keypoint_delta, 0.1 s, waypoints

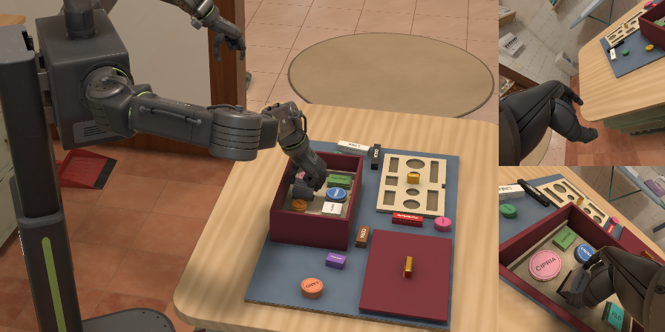R 115 1108 1629, -23 96 17, 95 26 -19, 31, tips 12 9 105, 13 66 105, 6 38 53, -8 35 47, -18 35 43. L -68 969 2039, 0 100 0, -99 0 -12, 32, tips 13 -8 104, 12 -70 106, 5 -37 62, -9 -34 55, -18 -33 50. Base. Camera 1180, -1 54 84, 100 2 0

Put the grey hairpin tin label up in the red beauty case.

R499502501515503497486495503t501513499i501487498m500500500r500499501l500500500 L499500500507501503498500501t500501500i500500500m500500500r500500499l500500500 B500500500
